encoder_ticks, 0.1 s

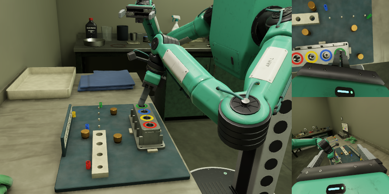R joints 45 49 -27 130 -86 45 -10, 496 -92 362, 32 94 -13, 95 -32 1, 110. L joints 57 42 -65 128 -126 97 61, 498 143 89, 33 -8 -94, -24 -97 0, 6. Torso joints 611. Camera 624 942 424, -16 -92 -36, -99 16 3
2560,2603,1740,3532,1070,2557,1931,110,2699,2530,1313,3508,617,3147,2736,6,611

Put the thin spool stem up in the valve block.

2560,2602,1740,3532,1070,2557,1932,110,2700,2530,1313,3508,618,3147,2736,17,611
